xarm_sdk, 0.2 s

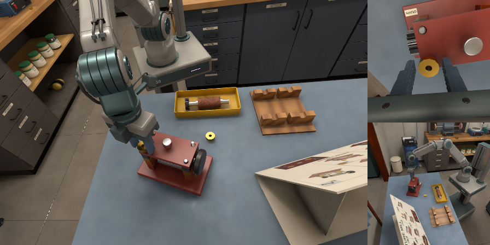R 641 -179 137, 0 -1 -100, 72 70 -1, 39. Camera 947 -120 548, -62 11 -77, 32 94 -12
arm.set_servo_cartesian([641.5, -179.1, 136.7, -179.6, 0.6, 134.2])
arm.set_gripper_position(303)

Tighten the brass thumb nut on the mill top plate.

arm.set_servo_cartesian([641.4, -178.9, 136.6, -179.7, 0.7, 134.0])
